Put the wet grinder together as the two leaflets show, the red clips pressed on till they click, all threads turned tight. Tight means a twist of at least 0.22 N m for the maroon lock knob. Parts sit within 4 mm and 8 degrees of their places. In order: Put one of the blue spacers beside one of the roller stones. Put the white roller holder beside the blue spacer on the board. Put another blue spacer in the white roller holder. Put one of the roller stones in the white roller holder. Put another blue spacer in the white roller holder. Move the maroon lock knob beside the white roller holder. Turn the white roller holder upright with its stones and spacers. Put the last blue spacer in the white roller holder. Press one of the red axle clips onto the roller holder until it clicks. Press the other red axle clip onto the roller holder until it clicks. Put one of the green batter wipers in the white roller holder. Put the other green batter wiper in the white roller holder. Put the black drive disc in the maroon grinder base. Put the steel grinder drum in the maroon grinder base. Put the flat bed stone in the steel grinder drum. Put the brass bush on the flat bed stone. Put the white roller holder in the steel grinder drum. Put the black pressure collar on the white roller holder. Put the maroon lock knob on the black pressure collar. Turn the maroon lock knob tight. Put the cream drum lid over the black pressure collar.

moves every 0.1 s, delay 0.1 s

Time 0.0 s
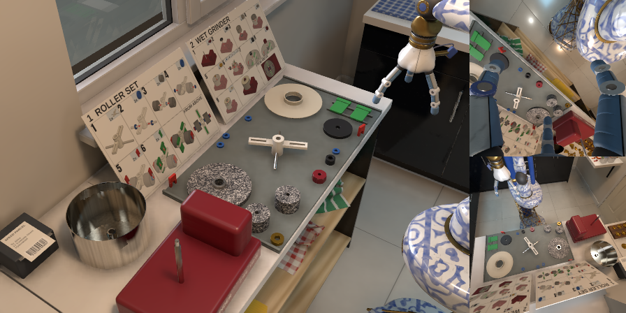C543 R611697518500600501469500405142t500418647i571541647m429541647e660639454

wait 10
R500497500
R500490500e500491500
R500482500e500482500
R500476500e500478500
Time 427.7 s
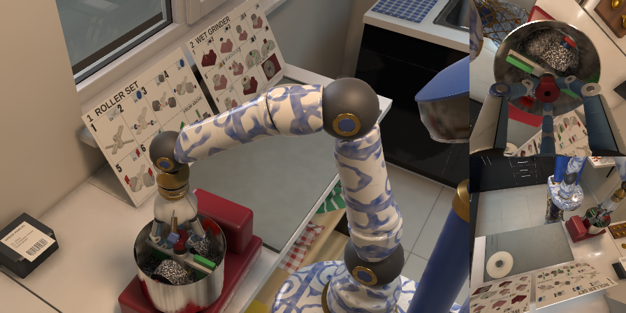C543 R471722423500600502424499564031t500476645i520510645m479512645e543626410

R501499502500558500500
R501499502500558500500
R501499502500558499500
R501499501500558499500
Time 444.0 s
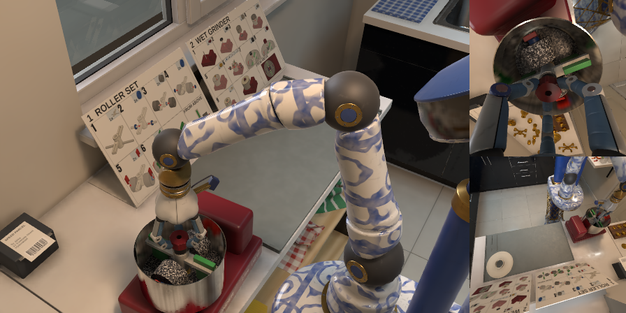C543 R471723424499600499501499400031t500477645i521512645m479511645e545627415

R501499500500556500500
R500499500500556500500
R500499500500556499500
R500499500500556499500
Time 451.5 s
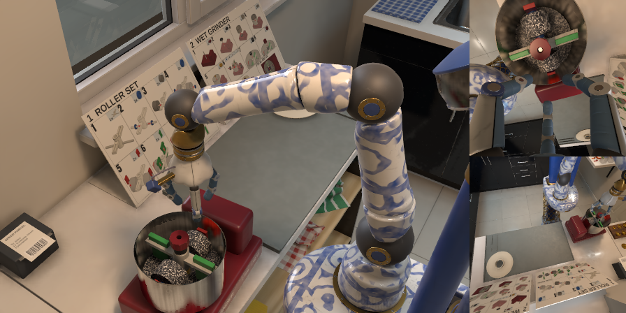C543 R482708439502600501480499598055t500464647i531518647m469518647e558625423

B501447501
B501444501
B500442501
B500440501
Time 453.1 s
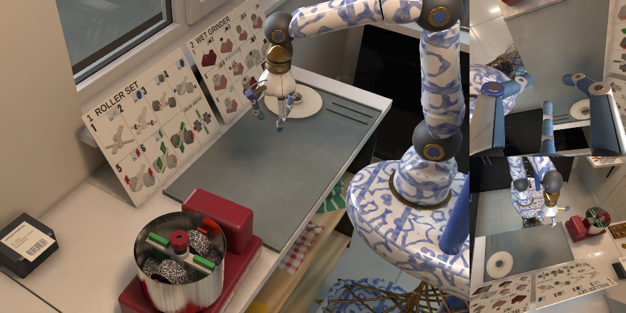C543 R528708510501600501479499598055t500464647i531518647m469518647e603625493

B500491500
hold
hold
hold
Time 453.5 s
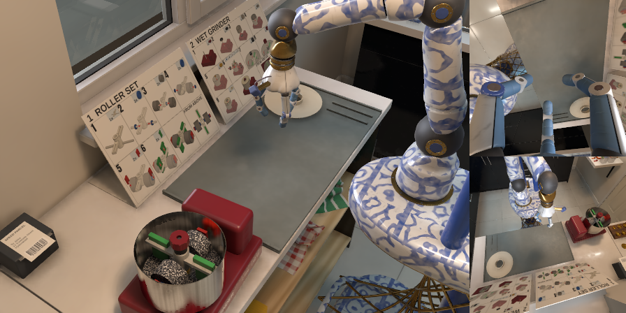C543 R530708512501600501480499598055t500464647i531518647m469518647e606625497

hold
R502499508t500498500i502501500m498501500
R504498517t500493500i507504500m493504500
R507497530t500487500i511506500m489506500
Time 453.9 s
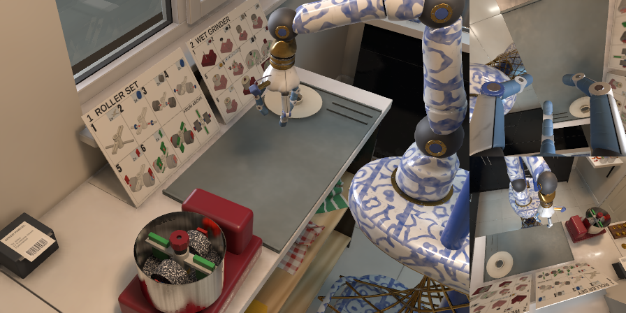C543 R531707516501600501480499598060t500462647i533519647m467519647e606625497

R509497541t500488500i511506500m490506500
R510498549m493504500
R511498552
R512500554500500501500
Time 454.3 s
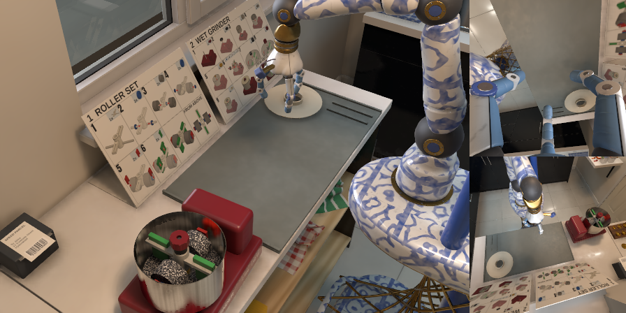C543 R535706535501600501479499598083t500450647i543525647m457524647e605626502

R512503554
R512505554
R512507552
R512510552
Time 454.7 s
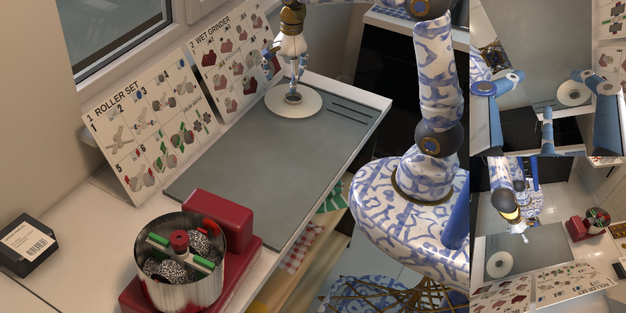C543 R539708555501600500479500598084t500450647i543525647m457525647e603627507

R512512552
R511516551
R511520549
R511525547
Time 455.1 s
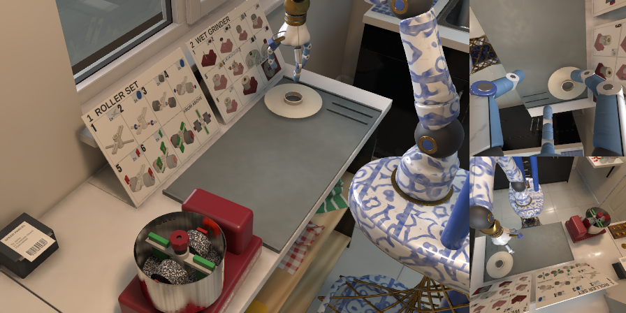C543 R545715580501600500479500598084t500450647i543525647m457525647e597634522

R510529545500500501500
R509533541
R508537538
R508540535
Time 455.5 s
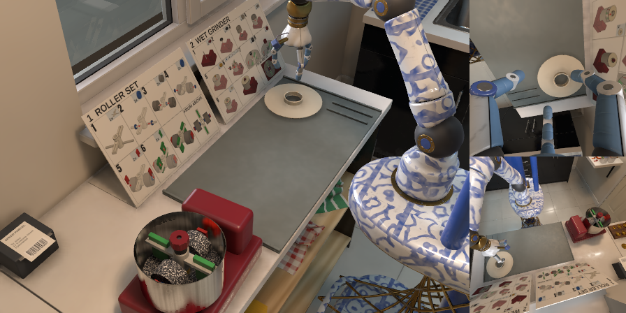C543 R548726596500600499479501598084t500450647i543525647m457525647e594641532

R507542534
R507543533
R507542532
R506540527
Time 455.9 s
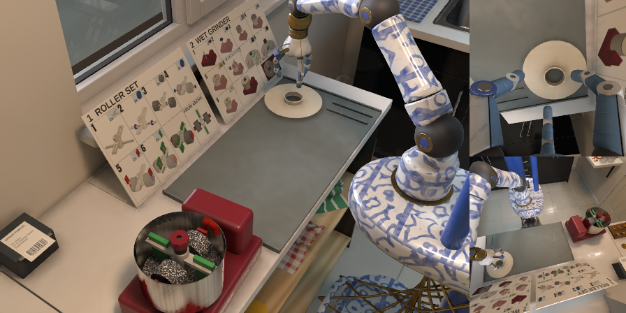C543 R551744611500600499479501598084t500450647i543525647m457525647e591653545

R504536521
R502528511
R501519504
R500511500
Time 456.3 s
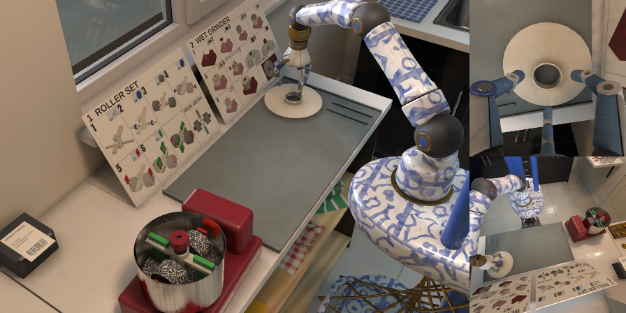C543 R553758619500600500479500598084t500450647i543525647m457525647e589664553

R500505500
hold
hold
hold
hold
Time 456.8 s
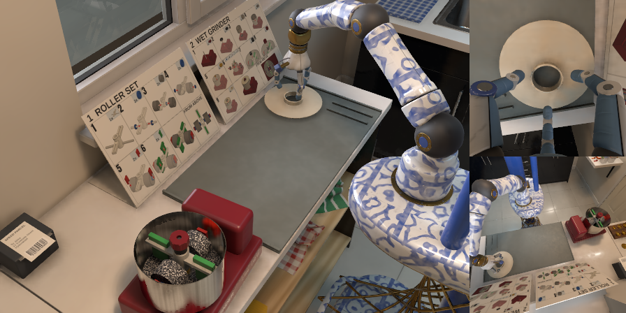C543 R553760619500600500479500598084t500450647i543525647m457525647e589666554

hold
R501508498
R501516498
R501519498
R501517499
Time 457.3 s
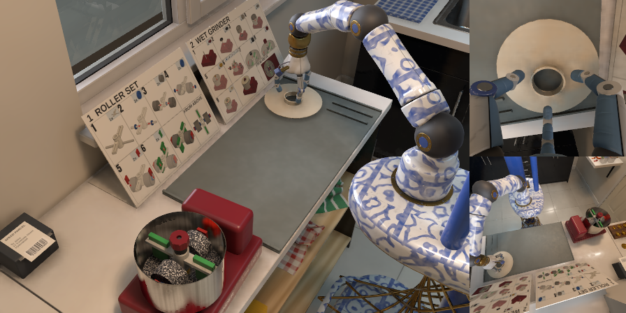C543 R553766618500600500479500598084t500450647i543525647m457525647e588667555

R501511500
R500506500
R500502500
hold
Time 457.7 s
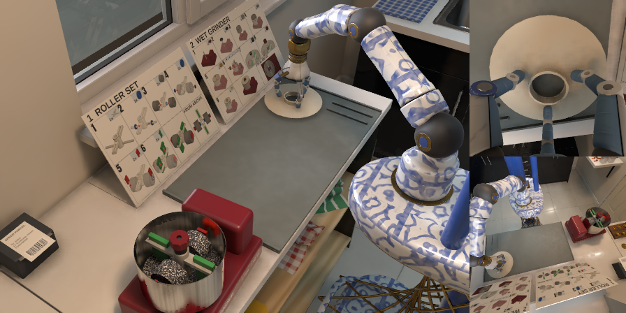C543 R553769618500600500479500598084t500450647i543525647m457525647e588669555

hold
Rt500506500i495497500m505497500
Rt500511500i490495500m510494500
Rt500512500i490494500m510494500
Rt500512500i489494500m511494500
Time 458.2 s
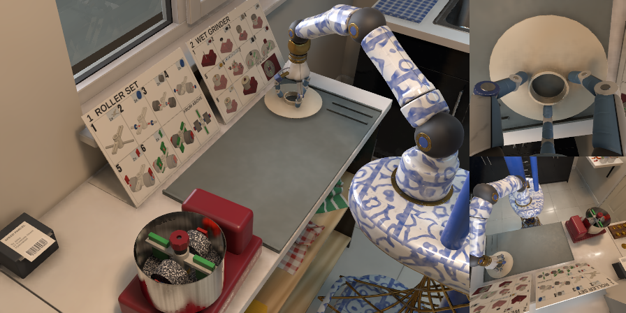C543 R554769618500600500479500598066t500459647i536521647m464520647e588669555

Rt500505499i494497499m506497499
Rt500514496i482489494m518490494
Rt500525490i469482485m531482485
Rt500529488i464479481m536479481
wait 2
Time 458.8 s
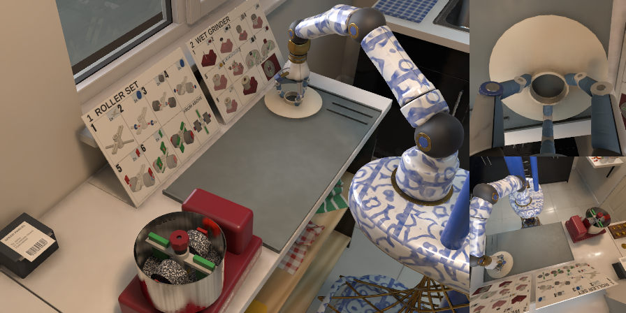C543 R554769618500600500479500598059t500464646i533519646m467519646e588669555

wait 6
R500495500
R500488500
R500483500
R500482500
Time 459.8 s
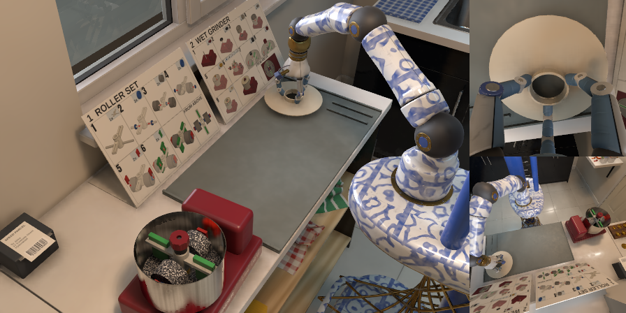C543 R554766618500600500479500598059t500464646i533520646m467519646e588668555

R500486500
R500493500
hold
hold
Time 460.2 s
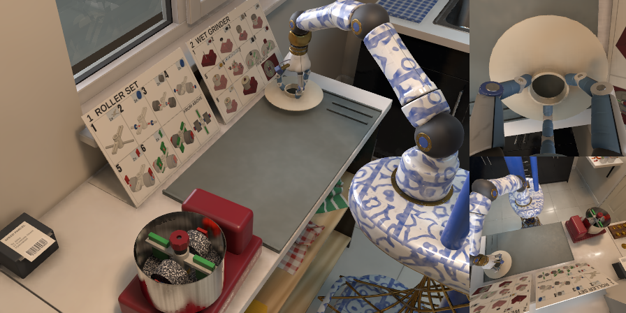C543 R553762618500600500479500598059t500464646i533520646m467519646e589665554

hold
B500503500
B500511500
R500499499500501500500 B500523500
B500534499
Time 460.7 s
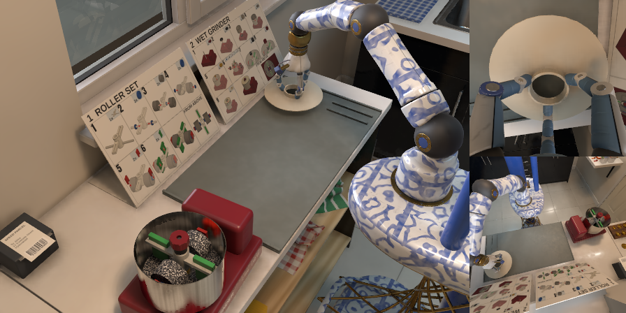C543 R553762617500600500479500598059t500464646i533520646m467519646e588666552

B500542499
B500548499
B499551499
B499551499
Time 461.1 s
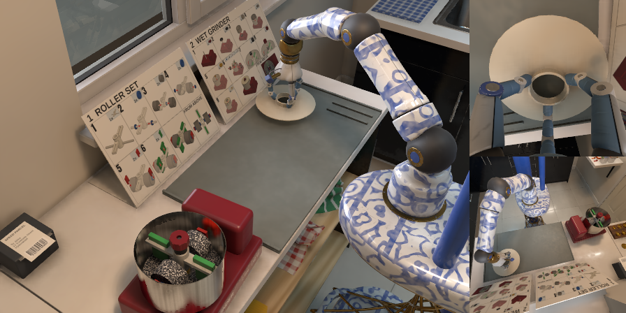C543 R544762603500600500480500598059t500464646i533520646m467519646e579665538

B500547499
B500540499
B500531500
B500520500
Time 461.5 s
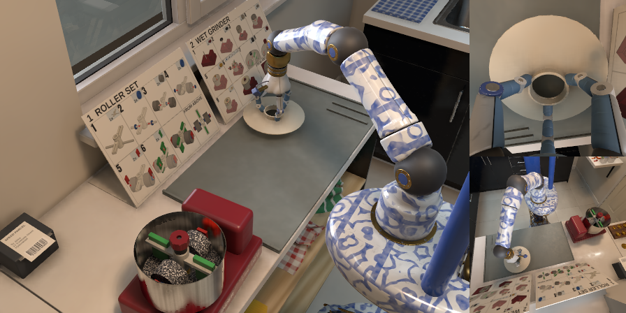C543 R533762586500600500481500598059t500464646i533520646m467519646e568665521

B500509500
hold
hold
hold
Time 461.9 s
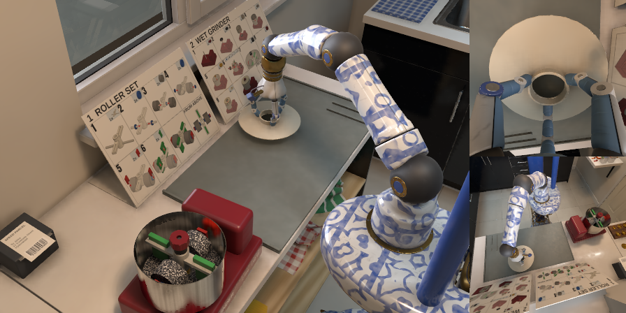C543 R530762581500600500481500598059t500464646i533520646m467519646e565665517

hold
hold
hold
R498494495500499500500
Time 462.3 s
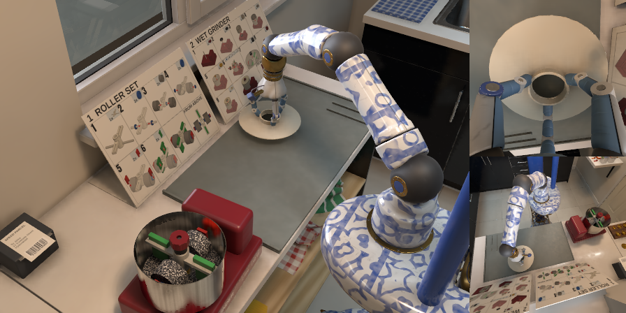C543 R530762582500600500481500598059t500464646i533520646m467519646e565665517

R496488488500497500500
R492478479500495500500
R489471471500493500500
R487465466500491500500
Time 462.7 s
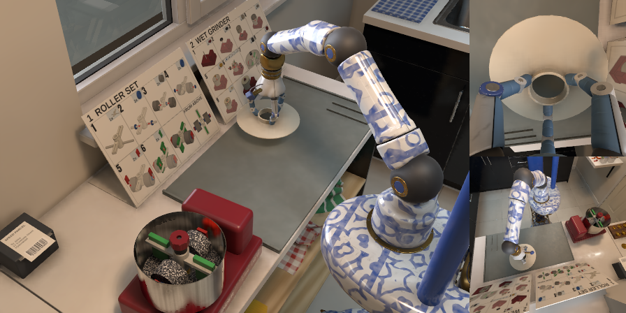C543 R528755575500600500475500597059t500464646i533520646m467519646e565660513

R486463464500490500500
R486463463499490500500
R486462463499491500500
R486462463499491499500
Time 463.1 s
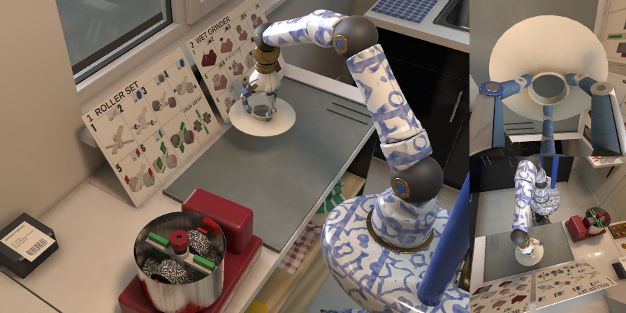C543 R522738558499600501460499592059t500464646i533520646m467519646e567644498

R485463462499490499500
R484464460499490500500
R484466459499490500500
R484470458499489500500
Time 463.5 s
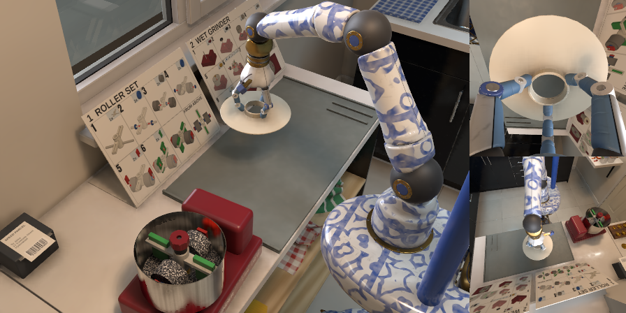C543 R515723541500600500447499585059t500464646i533520646m467519646e570636487

R483474456499488500500m536480481
R483478454500488500500
R482481452500488500500
R481485451499488499500
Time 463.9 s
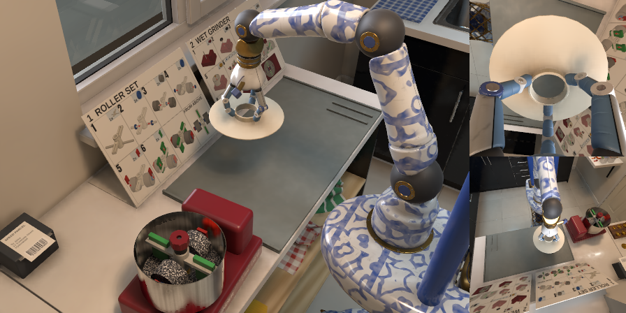C543 R509714524499600501435499576059t500464646i533520646m468519646e572632479

R481488450499487499500
R481490450499487500500
R481491449499487500500
R481491450499487500500
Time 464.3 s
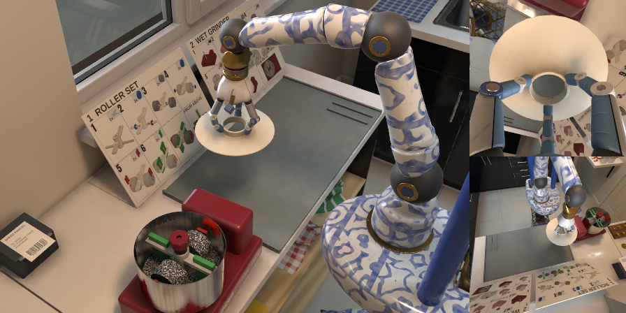C543 R501709502500600500422500562059t500464646i533520646m468519646e573630472

R481491450500487500500
R481493450500488500500
R481494450499488501500
R481495449499487501500
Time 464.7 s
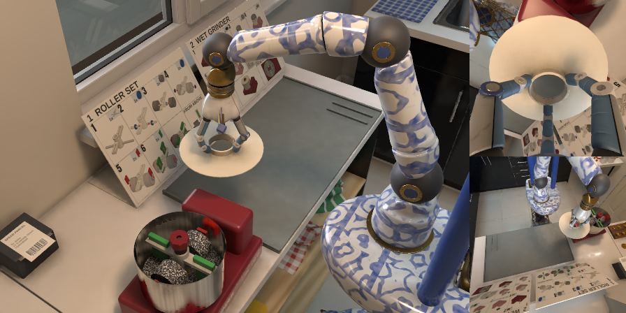C543 R493706481500600501411500546059t500464646i533520646m468519646e571629466

R481496450499487500500
R481498449499487500500
R481501449500487500500
R481502449500487500500
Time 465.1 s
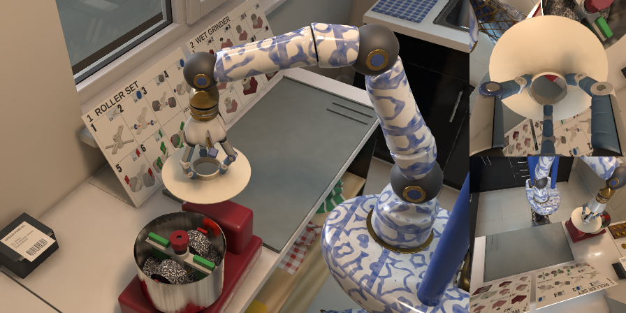C543 R483705456501600501403500526059t500464646i533520646m468519646e563632461

R481502449499487501500
R481503450499487501500
R482503451499487500500
R483506455500488500500
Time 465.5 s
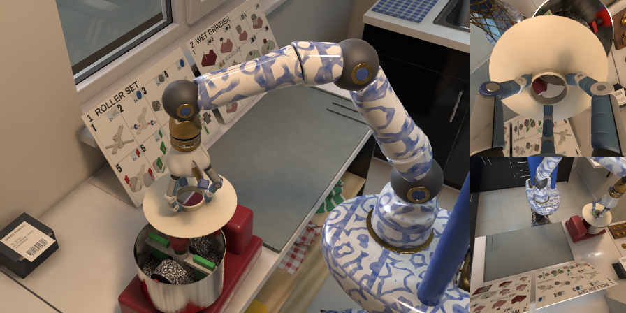C543 R476706437500600500400500509059t500464646i533520646m468519646e556636457

R486509463500491501500
R492512478499495501500
R498512491
R500509498500499500500
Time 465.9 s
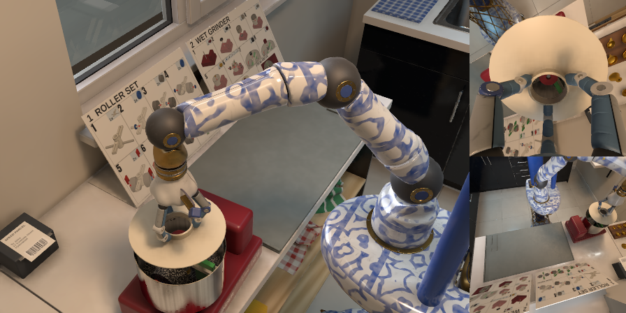C543 R471711424500600500400500498059t500464646i533520646m468519646e547642451

R500505500t500526490i464480481
hold
hold
hold
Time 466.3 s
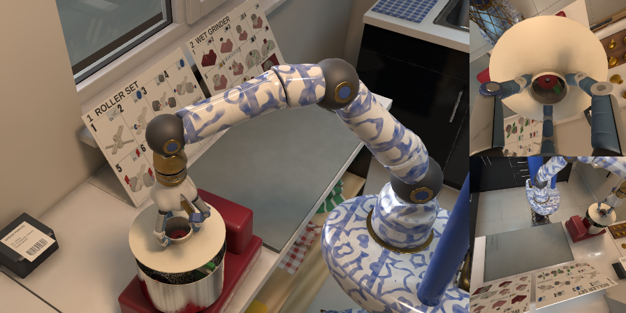C543 R471713424500600500400500497059t500464646i533520646m467519646e546643451

hold
hold
R501504500
R502510500
R502514500
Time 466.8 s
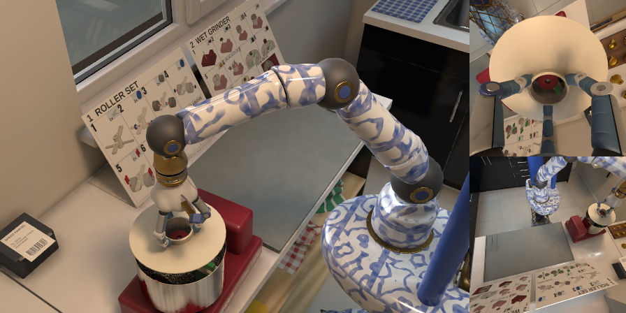C543 R471715424500600500400500497059t500464646i533520646m467519646e546643451

R502515500e499501504
R501512499e498502504
R500508500
R501505500
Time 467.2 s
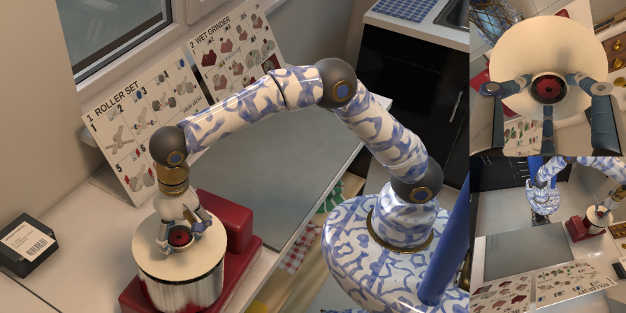C543 R472720423500600500400500497059t500464646i533520646m467519646e546643452

R501503500
R500500500500500501500
hold
hold
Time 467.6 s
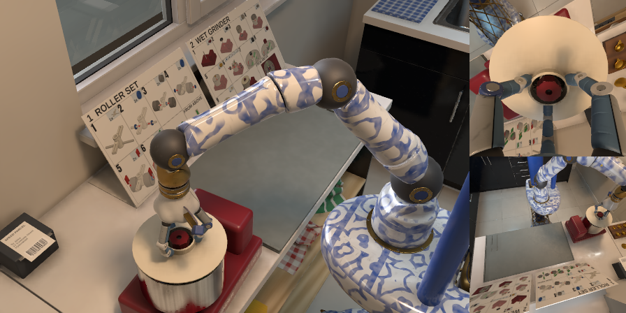C543 R472721423500600500400500497059t500464646i533520646m467519646e546643452

hold
R500500500
R500502500
R500504500
R500505500
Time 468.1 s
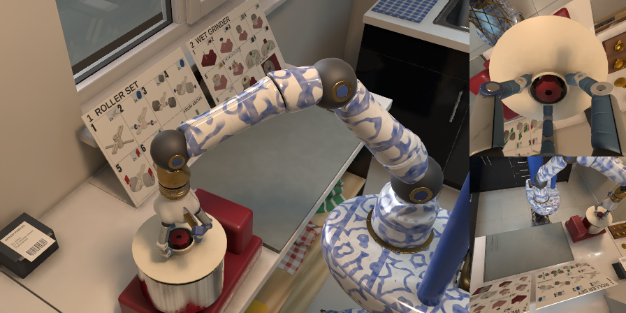C543 R472722423500600500400500497059t500464646i533520646m467519646e546643452

R500505500
R500505500
R501504500
R500499500
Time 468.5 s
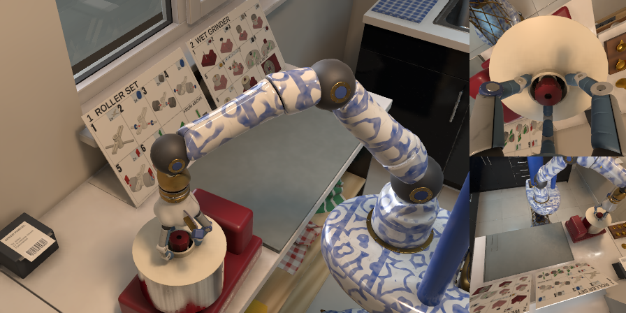C543 R472724423500600500400500497059t500464646i533520646m467519646e545644452

R500499500
hold
hold
hold
hold
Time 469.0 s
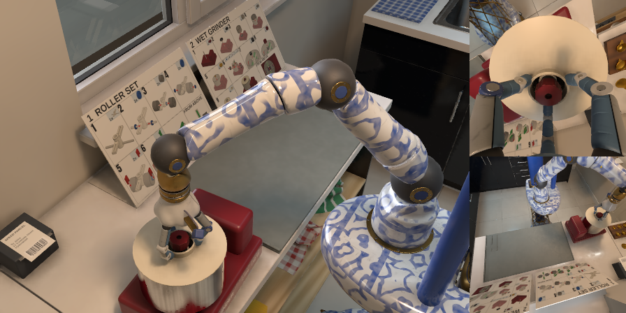C543 R472724423500600500400500497059t500464646i533520646m467519646e545644452

R500500500t500524491i467481484m533481484
Rt500511497i484491495m516491495
Rt500499500i500500501m500500501
Ri501501500m499501500
Rt500499500i501501500m499501500
Rt500499500i501501500m499501500
Rt500497500i503501500m498501500
Rt500489500i508504500m492505500
Rt500488500i509505500m491505500
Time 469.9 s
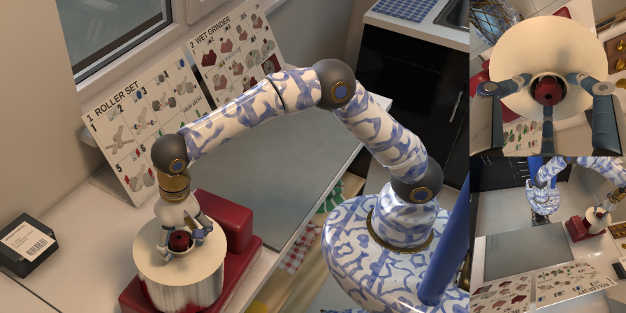C543 R472724423500600500400500497070t500458646i538522647m463522647e545644452

Ri506503500
Rt500497500
hold
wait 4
R500493500t500496500i504502500m497501500
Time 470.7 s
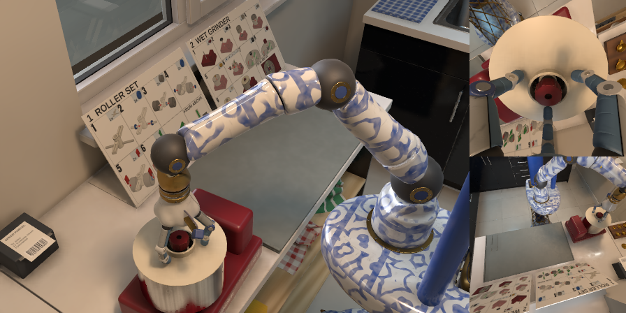C543 R472724423500600500400500497085t500449646i543525647m456526647e545644452

R501485501t500491500i509505500m492504500
R504474502t500486500i513507500m488507500
R510468504t500487500i512507500m488507500
R522472510t500491500
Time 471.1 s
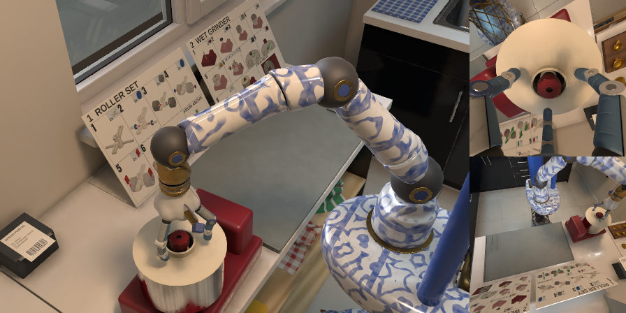C543 R472718424499600500400499497102t500441646i551529647m449529647e547642452

R534480516
R540485519
R540487518
R539489517
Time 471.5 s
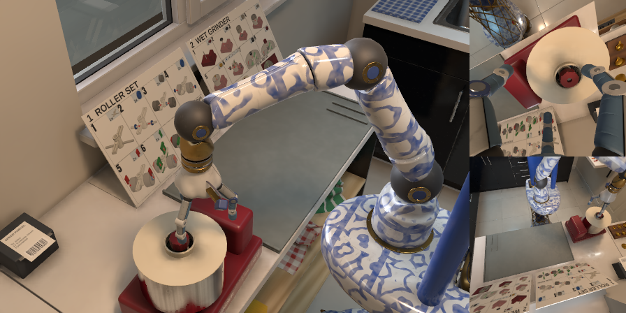C543 R485708429499600500400499497119t500432646i558534647m442534647e561633455

R535490516
R526492512
R517494508
R508497504
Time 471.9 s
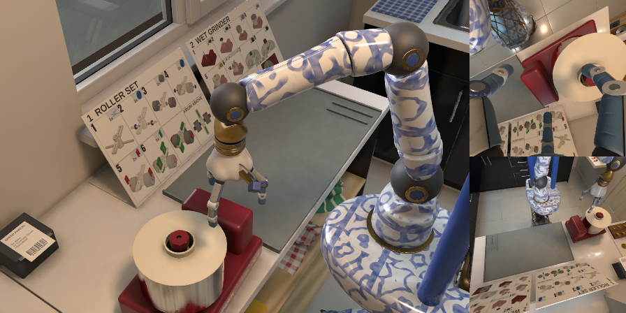C543 R500704436499600500400499497119t500432646i559534647m442534647e578626455

hold
hold
hold
hold
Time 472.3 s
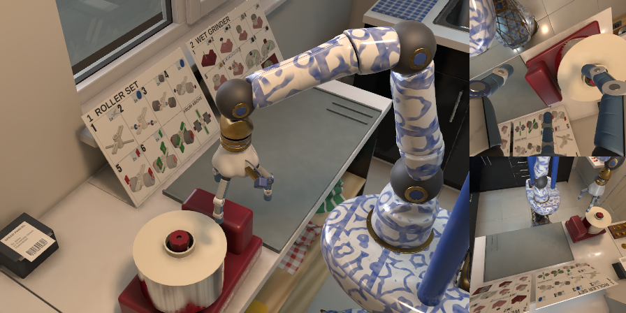C543 R501704437500600500400500497119t500432646i559534647m442534647e578625455

hold
R500500500
hold
hold
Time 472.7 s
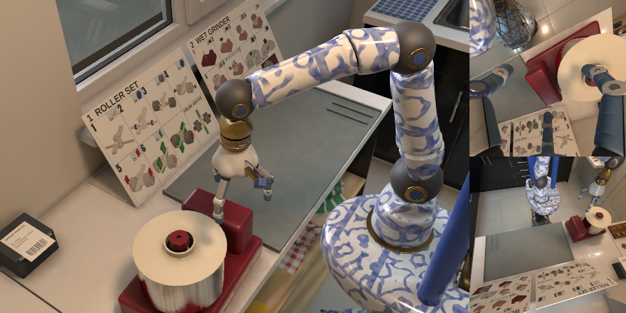C543 R501704437500600501400500497119t500432646i559534647m442534647e578625455

hold
hold
hold
hold
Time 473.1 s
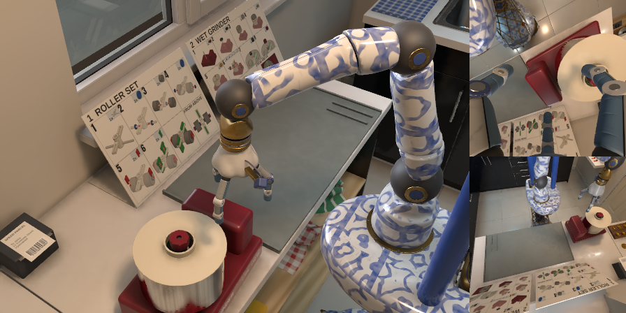C543 R501704437500600501400500497119t500432646i559534647m442534647e578625455

done
